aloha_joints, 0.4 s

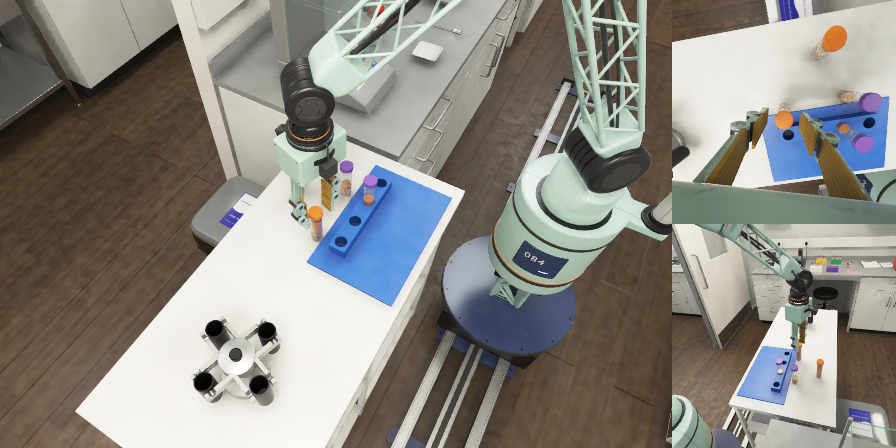R joints 49 25 107 0 48 58, 482 -525 123, 0 0 -100, -96 30 0, 62. Torso joints 6. Base. Camera 992 -169 982, -48 -28 -83, -51 86 0
[0.860, 0.436, 1.870, 0.000, 0.839, 1.012, 0.35, 0.006, 0.000, 0.000, 0.000]

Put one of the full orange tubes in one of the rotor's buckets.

[0.860, 0.436, 1.870, 0.000, 0.839, 1.012, 0.14, 0.006, 0.000, 0.000, 0.000]
